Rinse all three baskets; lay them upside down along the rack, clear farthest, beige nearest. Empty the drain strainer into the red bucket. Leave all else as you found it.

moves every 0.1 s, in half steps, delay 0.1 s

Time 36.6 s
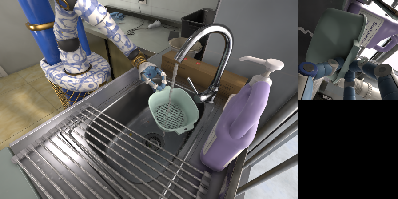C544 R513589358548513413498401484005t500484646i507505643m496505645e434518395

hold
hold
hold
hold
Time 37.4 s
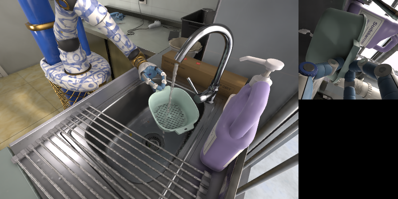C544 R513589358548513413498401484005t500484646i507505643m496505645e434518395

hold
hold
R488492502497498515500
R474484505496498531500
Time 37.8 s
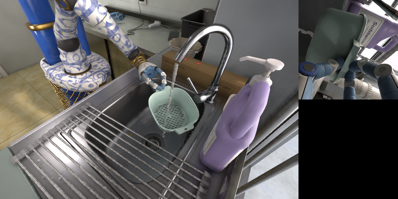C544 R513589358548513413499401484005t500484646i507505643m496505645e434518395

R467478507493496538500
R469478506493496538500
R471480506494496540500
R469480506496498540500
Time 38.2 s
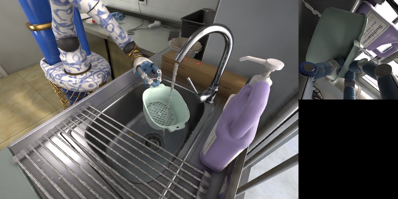C544 R507585359546521414522403489005t500484646i507505643m496505645e427510401

R471480506496498540500
R473480505493496538500
R474480503494496540500
R476480501494496540500
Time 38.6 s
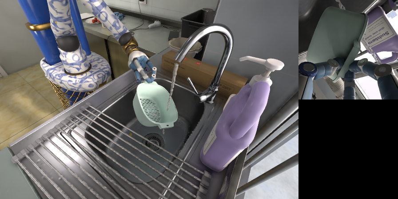C544 R500581361541530414552415495005t500484646i507505643m496505645e420503409

R480478500493496538500
R482478500493494538500
R484480499493494538500
R485480497491494538500
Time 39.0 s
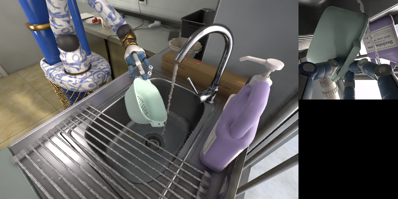C544 R495577361535537414574432501005t500484646i506505643m496505645e415498417

R489480496491492538500
R493478493491492538500
R496478493491490536500
R498480492491490538500
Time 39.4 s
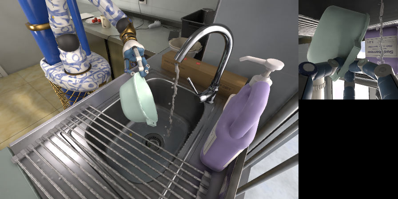C544 R493573360529540413589455509005t500484646i506505643m496505645e412496421

R498480490491490538500
R500480488491490536500
R499482486491490536500
R497484484491490538500
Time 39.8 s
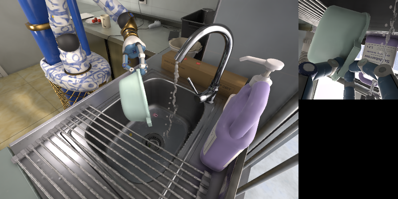C544 R493569357525542413597481518004t500484646i506505643m496505645e412496422

R494488481491492538500
R493488477491492538500
R493492475493492538500
R493494473493492538500
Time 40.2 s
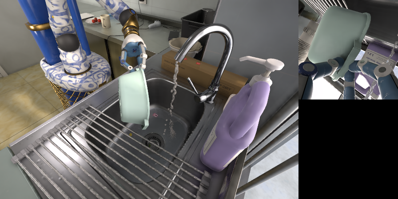C544 R491567353518543412596510525004t500484646i506505643m496505645e412496421

R490498469493492536500
R490500467493492538500e504508479
R487500466493492538500e506510476
R484502462493494538500
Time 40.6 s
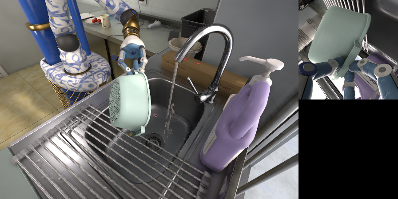C544 R489566347511544411588537529004t500484646i506505643m496505645e413497418

R484506458493494538500
R485508456493496538500
R485512454495498538500
R484514452498500539500
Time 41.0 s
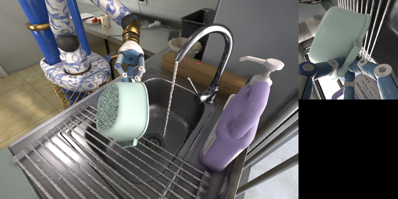C544 R486568338503542409574561531004t500484646i506505643m496505645e415500413

R486516450499502539500
R487518445499504537500
R487522443499508537500
R486526440499510537500
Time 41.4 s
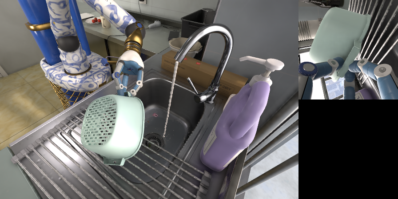C544 R482571327489541410555579529004t500484646i506505643m496505645e420504406

R488530437501512536500
R487532435501512536500
R487532433501514536500e543564451
R487532435501514535500
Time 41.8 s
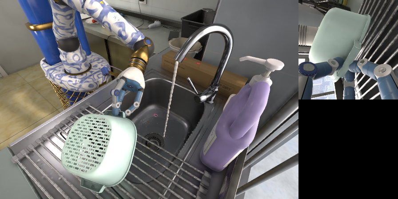C544 R479578313470537412534590527004t500484646i506505643m496505645e429514396

R491536443502514530500
R493540456499510525500
R495546474497506515500
R498546492
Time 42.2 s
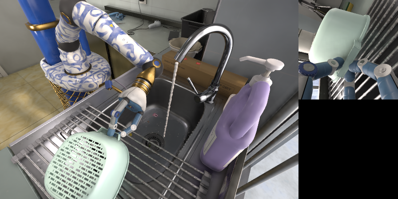C544 R477584303456531416519595526004t500484646i506505643m496505645e438529388

R500538500496500503500
R500528502
R500516500498498500500
hold
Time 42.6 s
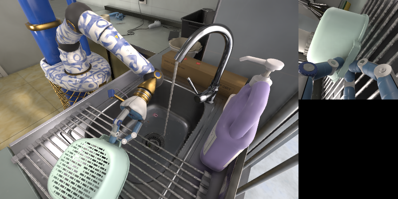C544 R476592302455528415515596524004t500484646i506505643m496505645e441534387

hold
hold
R500506502498500502500t500512494i490494494m510492493
R501512504499500504500t500501500i499500500m501500500
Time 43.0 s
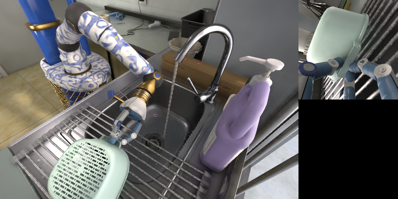C544 R476593302455528415515596523004t500484646i506505643m496505645e441534386

R503516504501500504500t500499500i501500500m499500500
R503514504504500501500t500499500i501500500m499500500
R503512504513500495500t500499499i502500499m499500499
R501510504524498487500t500498499i502501499m498501499
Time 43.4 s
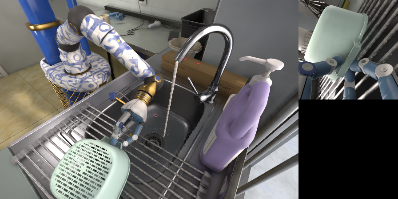C544 R477596303455528415513596525009t500481647i508507644m494507646e443536386

R501502506531498484500t500491499i510505501m488506499e465476487
R506498509533500481500t500484500i519509503m477510500
R508494511531500484500t500482500i520510503m476511500
R509492515526500487500t500491501i514507502m485507501
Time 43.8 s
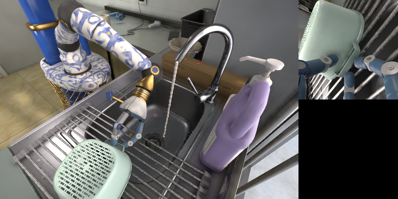C544 R478598304459550424524586544036t500470646i520512645m480513646e437532384

R510492520518500490500t500499501m494503501
R511492524511500494500t500502500
R512486530505500495500
R513478534503500495500
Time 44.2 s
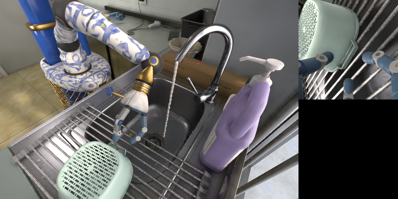C544 R480596309463561430529579554054t500465647i530517646m470518647e434529384

R510460543502502491500
R507448547502502487500
R506440560502504481500
R506442570504506477500e461446532
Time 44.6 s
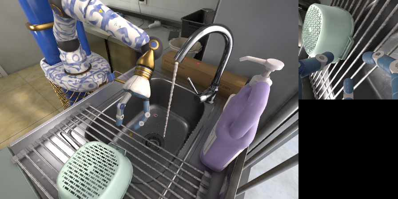C544 R482588318467564431535576554054t500465646i530517646m470518647e432522389

R505450587502506471500e459444539
R505462597502508469500
R505472607504510467500
R505476611503510465500
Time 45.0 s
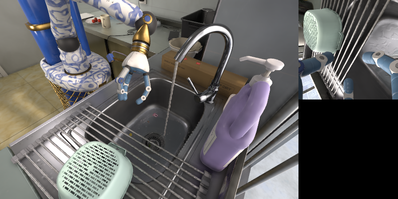C544 R484579337479571433553566553054t500465646i530517646m470518647e423510398

R505476611503510465500
R506476613503510465500
R506476613503510465500
R506476613503510465500
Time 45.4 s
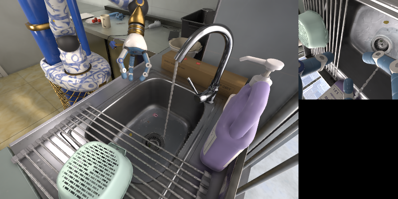C544 R486574360493575434571550549054t500465646i530517646m470518647e415500412

R510478612506510466500
R511480608506512468500
R515482605506514468500
R518484602506514470500
